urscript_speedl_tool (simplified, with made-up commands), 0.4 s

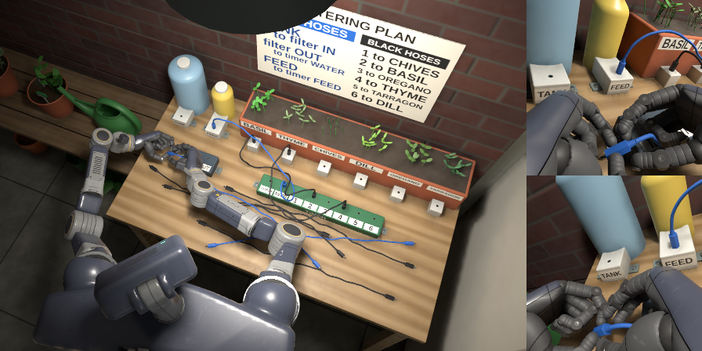R -327 1455 759, -78 49 38, 46 4 89, 21, tips 15 29 125, 24 65 125, 6 65 126, -10 41 66, -22 39 59. L -341 1472 768, 68 62 -40, -51 0 -86, 1, tips 18 -35 106, 18 -57 108, 7 -45 63, -10 -43 56, -22 -42 51. Base. Camera 2372, -1 91 42, 100 2 0

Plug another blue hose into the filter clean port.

right: speedl(in_tool([0.000, 0.000, 0.000, 0.00, 0.00, 0.00]), a=5)
right: rq_move(233)
right: set_thumb([0.000, 0.015, 0.000])
right: set_index([0.000, -0.016, 0.002])
right: set_middle([0.000, -0.019, 0.000])
right: set_ring([0.000, 0.000, 0.000])
right: set_little([0.000, 0.000, 0.000])
left: speedl(in_tool([0.000, 0.000, 0.000, 0.00, 0.00, 0.00]), a=5)
left: rq_move(253)
left: set_thumb([0.000, 0.000, 0.000])
left: set_index([0.000, 0.000, 0.000])
left: set_middle([0.000, 0.000, 0.000])
left: set_ring([0.000, 0.000, 0.000])
left: set_little([0.000, 0.000, 0.000])
set_base([0.000, 0.000, 0.000])
